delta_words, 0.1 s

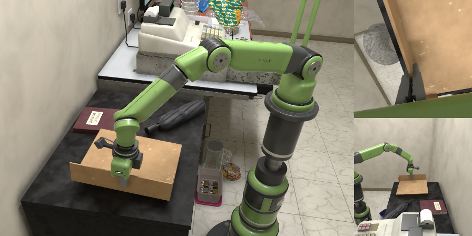R -122 702 631, -8 100 3, 16 -2 99, 3. Camera 778, 3 58 81, 100 -5 0

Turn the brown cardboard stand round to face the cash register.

R left 7 up 27 away 1 tipaway 4 cw 3 tipleft 11 close 3
